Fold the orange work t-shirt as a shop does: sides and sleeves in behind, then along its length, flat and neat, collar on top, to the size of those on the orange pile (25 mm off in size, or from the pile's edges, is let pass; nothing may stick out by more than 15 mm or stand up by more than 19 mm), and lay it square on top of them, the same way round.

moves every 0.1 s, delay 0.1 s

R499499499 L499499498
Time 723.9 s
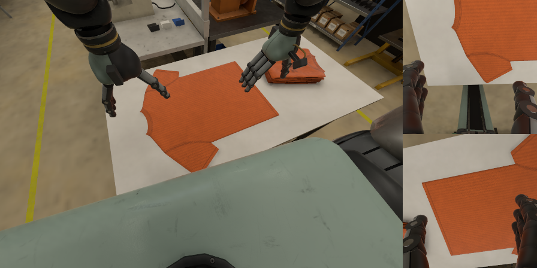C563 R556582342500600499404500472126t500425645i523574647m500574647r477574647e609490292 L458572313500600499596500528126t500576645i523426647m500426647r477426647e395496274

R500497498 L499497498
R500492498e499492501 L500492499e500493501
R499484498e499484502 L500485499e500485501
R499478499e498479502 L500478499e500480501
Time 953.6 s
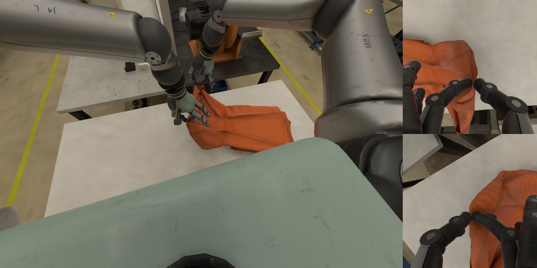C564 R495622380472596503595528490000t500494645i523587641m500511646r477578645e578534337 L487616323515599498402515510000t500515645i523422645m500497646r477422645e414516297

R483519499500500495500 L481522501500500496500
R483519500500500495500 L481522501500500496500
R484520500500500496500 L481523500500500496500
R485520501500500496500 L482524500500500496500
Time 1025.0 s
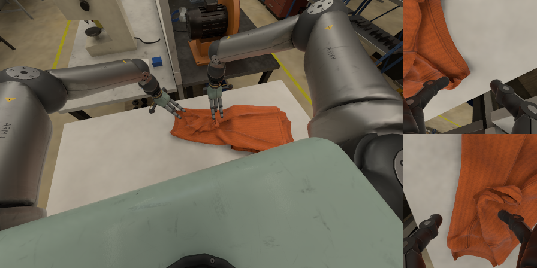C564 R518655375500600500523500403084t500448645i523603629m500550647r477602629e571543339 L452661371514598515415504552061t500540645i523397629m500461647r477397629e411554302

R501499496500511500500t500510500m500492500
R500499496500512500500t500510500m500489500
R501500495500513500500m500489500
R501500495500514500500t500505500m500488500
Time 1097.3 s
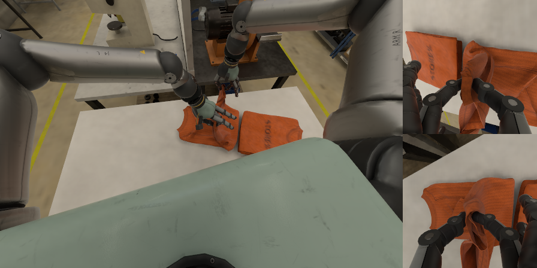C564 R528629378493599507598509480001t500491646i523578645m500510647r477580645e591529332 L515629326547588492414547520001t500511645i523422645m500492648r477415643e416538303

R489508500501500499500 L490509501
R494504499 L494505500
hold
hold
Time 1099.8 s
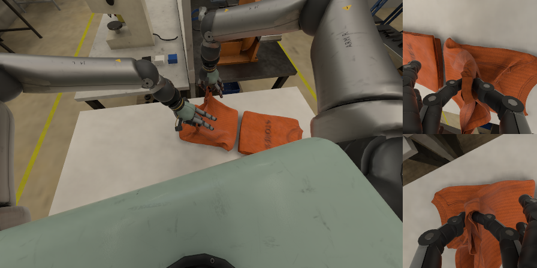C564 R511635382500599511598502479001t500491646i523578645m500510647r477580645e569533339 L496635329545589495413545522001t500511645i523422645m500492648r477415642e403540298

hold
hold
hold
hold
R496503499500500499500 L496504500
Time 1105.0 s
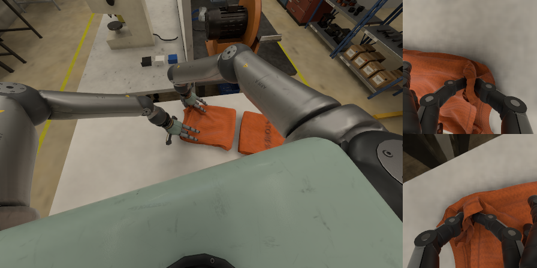C564 R488674386515596522597490476010t500486645i523591638m500513646r477591639e527562334 L475673334536593506409534525010t500516645i523409638m500487646r477407637e400559296

Rt500489500i500508494m500510500 Lt500510500i500491493m500489500
Rt500495500i500506495m500503500r500505496 Lt500504500m500496500r500496496
Rt500499500
hold
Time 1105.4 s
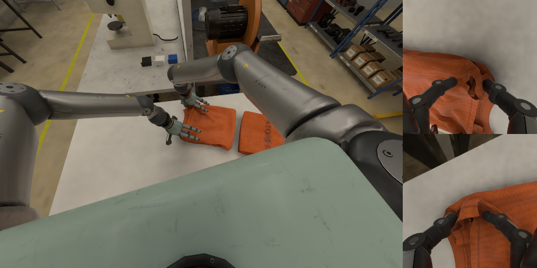C564 R488674386515596522597490476037t500472645i523602630m500526646r477602630e527562334 L475673334536593506409534525037t500528645i523398629m500473646r477399631e401558296

hold
R501499499500499501500 L501500499500499502500
R500499500 L501501498501499504500
R500499501500500502500 L501501498501499505500
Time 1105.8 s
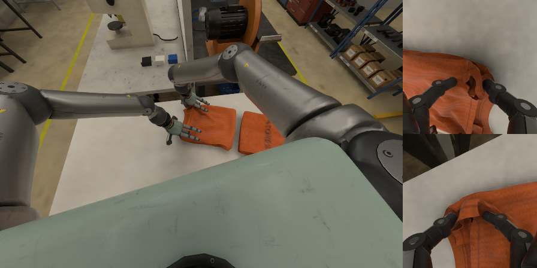C564 R488674386514597522597491477036t500472645i523603629m500526647r477602629e528562335 L475673334534594506408532524037t500528645i523397629m500473646r477398629e401558296

R499500501500500503500 L501501498501499506500
R499500501501499503500 L501501498501499507500
R498500501501499503500 L501501498502499507500
R496500502501499503500 L501501498502499508500
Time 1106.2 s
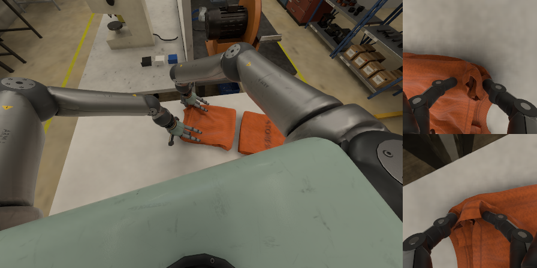C564 R487675387511597522597494477036t500472645i523603629m500526647r477602629e529562335 L475674333525596508406523524037t500528645i523397629m500473646r477398629e405558298

R495499502501499503500 L500501499502499508500
R494499502 L500501499502499508500
R493499502501500503500 L499500499501499507500
R492500501 L496500499501499507500
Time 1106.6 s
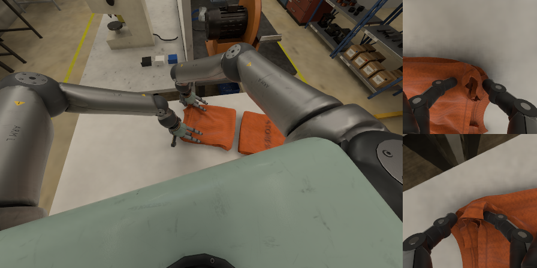C564 R484675388507597523598498478036t500472645i523603629m500526647r477602629e529562335 L475675333514598511403511523037t500528645i523397629m500473646r477398629e411557301

R494499501 L493500499502499507500
R493499500 L491500498502499506500e509495504
R493499500 L489500499501500505500e507497503
R495500500 L487500500e500500500
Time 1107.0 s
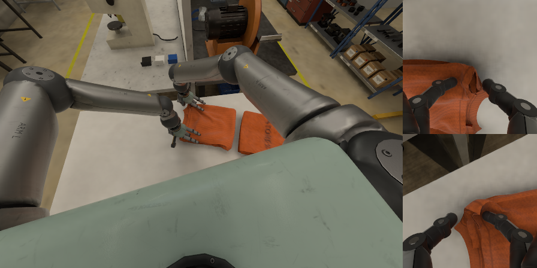C564 R481675389505597524598500478036t500472645i523603629m500526647r477602629e527563334 L471675333505599514402502522037t500528645i523397629m500473646r477398629e415555303

R496500500 L487501501500500501500
R497502500 L491504501
R498505499 L497506500
R500506499 L500506499
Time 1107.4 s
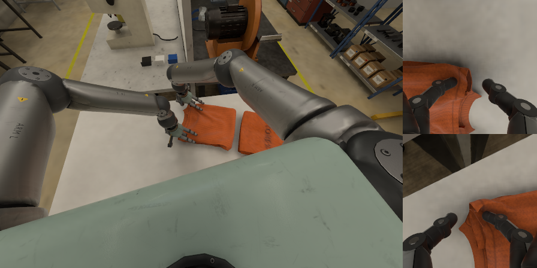C564 R479676390505597524598500478036t500472645i523603629m500526647r477602629e524566332 L467676334503599513402500522037t500528645i523397629m500473646r477398629e414555302

R501505498 L500505499m500501500e498511498
R501503498 L500503499e498510498
Le501503500
hold
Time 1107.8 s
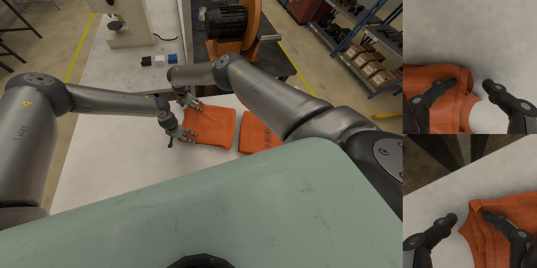C564 R479678390506597524598500478036t500472645i523603629m500526647r477602629e523567332 L467678334503599513402500522037t500528645i523397629m500474646r477398629e413558302

L500500499
R501500499
hold
R501498498 L500498499
R501489498 L501489499
R503479498 L502479499
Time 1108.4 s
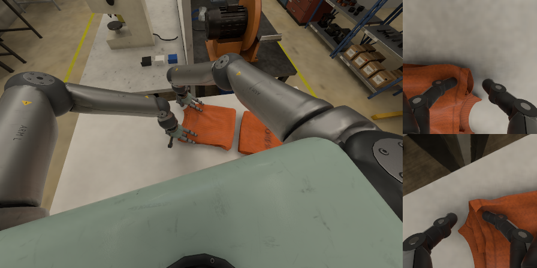C563 R479678390506597524598500478036t500472645i523603629m500526647r477602629e523567332 L467678334503599513402500522037t500528645i523397629m500474646r477398629e413557302

R506475498 L505476498
R510477497499499501500 L509478497499500499500
R517479495498499501500 L517480495499500498500
R526481494498500500500 L525481494499500497500
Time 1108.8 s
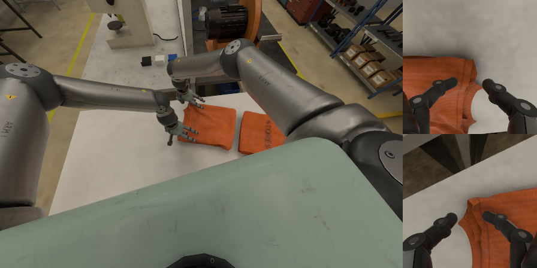C564 R481669389505597524598500479036t500472645i523603629m500526647r477602629e530559336 L469669333504599513402501522036t500528645i523397629m500474646r477398629e412552302

R534482493498500500500 L533482492498501497500
R540484492498500501500e539481509 L539484490497501497500e520496508
R544486491498500501500 L543486489498500496500e525498508
R544487490498500500500 L544488489498500496500e524501507
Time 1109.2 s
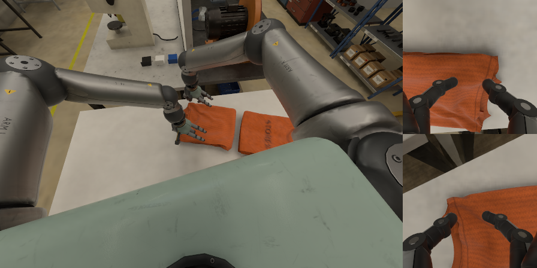C564 R497661386504598521598501479036t500472645i523603629m500526647r477602629e551548341 L484661330509599510403507522036t500528645i523397629m500474646r477398629e420549305

R542489490497500500500 L541489489498501496500e524503506
R539490492 L538490490498501497500e523503505
R537491493498500500500 L536491490498500497500e522503504
R537493492498500500500e537502495 L535493490498500497500e521503503
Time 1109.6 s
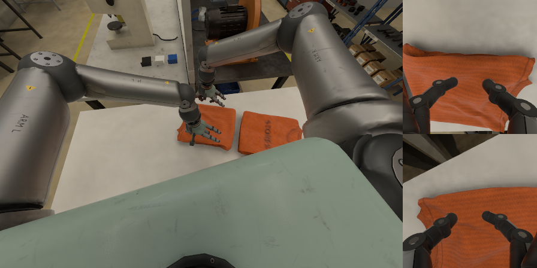C564 R514656382503598518598501479036t500472645i523603629m500526647r477602629e568542340 L502656326514599507403512523036t500528645i523397629m500474646r477398629e430550307

R536492493498500500500e538504493 L535492490498500496500e523503503
R535494492e531500493 L534494490e522504502
R532495492499500500500 L531495491499500497500e520505501
R529496493498500500500 L529496491499501497500e521504501
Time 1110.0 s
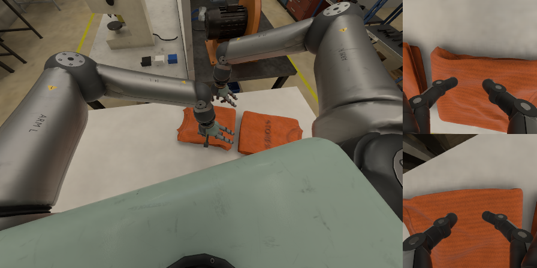C564 R528654380503599516598500479036t500472645i523603629m500526647r477602629e580543337 L515654322518598504404516522036t500528645i523397629m500474646r477398629e437551308

R526497494 L525498491499501497500
R522498494 L521498493499500498500
R513498496 L513498495
R504499498
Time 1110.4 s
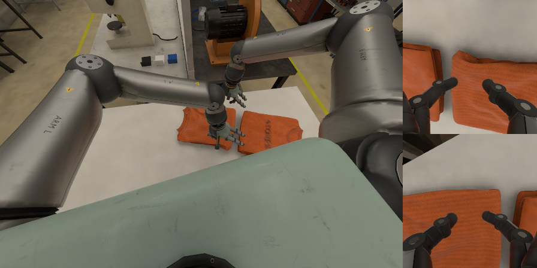C564 R540653377503599514598500479036t500472645i523603629m500526647r477602629e590541333 L527653319521598502405520522036t500528645i523397629m500474646r477398629e445552308

hold
hold
hold
hold
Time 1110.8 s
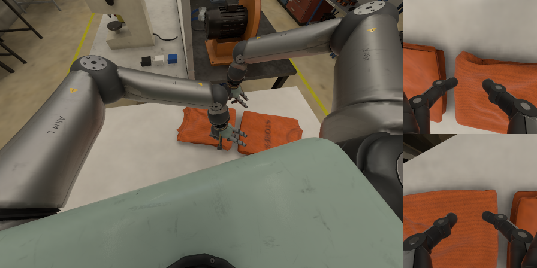C564 R541653377503599514598500479036t500472645i523603629m500526647r477602629e591541333 L528653319521598502405520522036t500528645i523397629m500474646r477398629e446553308

hold
R499498498 L499499499
hold
hold
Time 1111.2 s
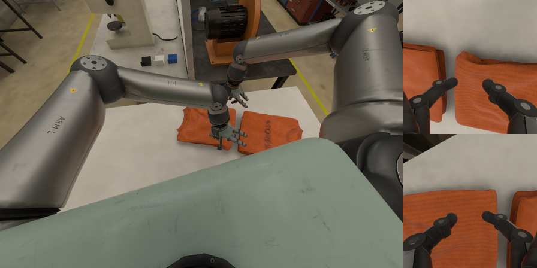C564 R541653377503599514598500479036t500472645i523603629m500526647r477602629e591541333 L528653319521598502405520522036t500528645i523397629m500474646r477398629e445553308

R499499499
hold
R498500499t500497500m500504500 L498500500t500503500m500496500
R495501500t500493500m500507500 L495501502500500501500t500507500m500493500
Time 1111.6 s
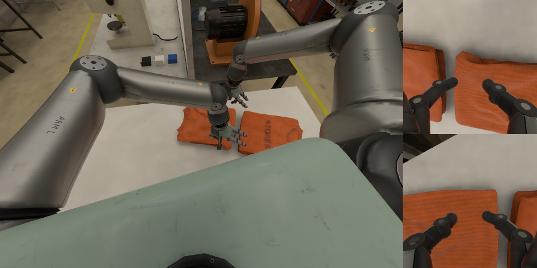C564 R541653377503599514598500479036t500472645i523603629m500526647r477602629e591541333 L528653319521598502405520522036t500528645i523397629m500474646r477398629e445553308

R493502501t500490500m500510500 L492502503501500502500t500510500m500490500
R492502501t500488500m500511500 L491502504501500502500t500512500m500489500
R492503501t500488500m500512500 L491502504501500502500t500512500m500488500
R491504501501500500500t500488500m500512500 L491503505501500502500t500513500m500488500
